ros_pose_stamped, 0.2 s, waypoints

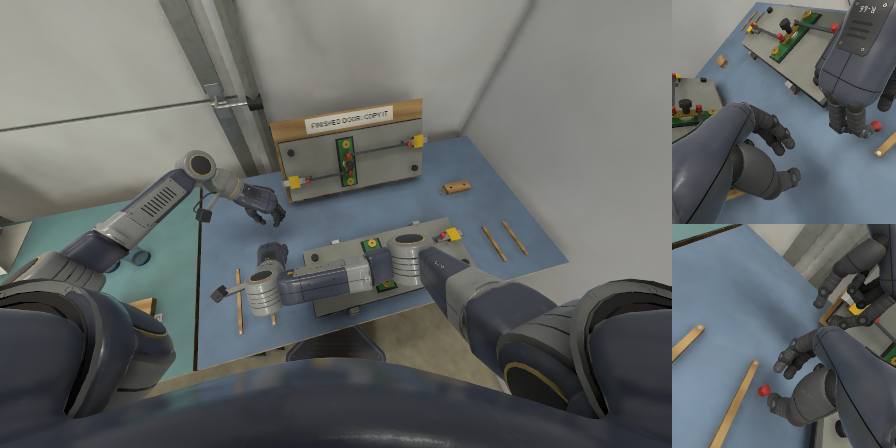R 326 184 50, 8 1 -100, 96 26 8, 24, tips 15 27 124, 24 66 125, 6 66 125, -10 40 66, -22 39 59. L 443 201 108, 0 0 -100, 0 100 0, 22, tips 15 -29 125, 24 -65 125, 7 -65 125, -10 -40 66, -21 -39 59. Base. Head 0 60. Camera 100 3 691, 50 0 -87, 0 -100 0
right_pose: {position: {x: 0.3262, y: 0.1843, z: 0.0503}, orientation: {x: 0.608, y: 0.793, z: 0.030, w: 0.029}}
right_gripper: {position: 0.0239}
right_thumb: {thumb_x: 0.0150, thumb_y: 0.0272, thumb_z: 0.1241}
right_index: {index_x: 0.0235, index_y: 0.0659, index_z: 0.1250}
right_middle: {middle_x: 0.0060, middle_y: 0.0663, middle_z: 0.1251}
right_ring: {ring_x: -0.0098, ring_y: 0.0403, ring_z: 0.0659}
right_little: {little_x: -0.0215, little_y: 0.0390, little_z: 0.0594}
left_pose: {position: {x: 0.4425, y: 0.2005, z: 0.1075}, orientation: {x: 0.000, y: -1.000, z: -0.001, w: 0.000}}
left_gripper: {position: 0.0218}
left_thumb: {thumb_x: 0.0151, thumb_y: -0.0286, thumb_z: 0.1247}
left_index: {index_x: 0.0239, index_y: -0.0654, index_z: 0.1254}
left_middle: {middle_x: 0.0066, middle_y: -0.0654, middle_z: 0.1250}
left_ring: {ring_x: -0.0098, ring_y: -0.0405, ring_z: 0.0661}
left_little: {little_x: -0.0210, little_y: -0.0390, little_z: 0.0594}
base: {forward: 0.0000, left: 0.0000, turn_left: 0.000}
head: {pan: 0.001, tilt: 1.049}

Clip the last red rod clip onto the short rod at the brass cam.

right_pose: {position: {x: 0.3261, y: 0.1840, z: 0.0410}, orientation: {x: 0.607, y: 0.793, z: 0.032, w: 0.028}}
right_gripper: {position: 0.0235}
right_thumb: {thumb_x: 0.0152, thumb_y: 0.0270, thumb_z: 0.1241}
right_index: {index_x: 0.0236, index_y: 0.0661, index_z: 0.1251}
right_middle: {middle_x: 0.0060, middle_y: 0.0664, middle_z: 0.1251}
right_ring: {ring_x: -0.0098, ring_y: 0.0404, ring_z: 0.0650}
right_little: {little_x: -0.0212, little_y: 0.0391, little_z: 0.0595}
left_pose: {position: {x: 0.4433, y: 0.2001, z: 0.1075}, orientation: {x: -0.001, y: -1.000, z: -0.002, w: 0.001}}
left_gripper: {position: 0.0222}
left_thumb: {thumb_x: 0.0150, thumb_y: -0.0287, thumb_z: 0.1248}
left_index: {index_x: 0.0245, index_y: -0.0658, index_z: 0.1253}
left_middle: {middle_x: 0.0066, middle_y: -0.0667, middle_z: 0.1259}
left_ring: {ring_x: -0.0099, ring_y: -0.0405, ring_z: 0.0656}
left_little: {little_x: -0.0216, little_y: -0.0391, little_z: 0.0589}
base: {forward: 0.0000, left: -0.0004, turn_left: 0.000}
head: {pan: 0.002, tilt: 1.047}
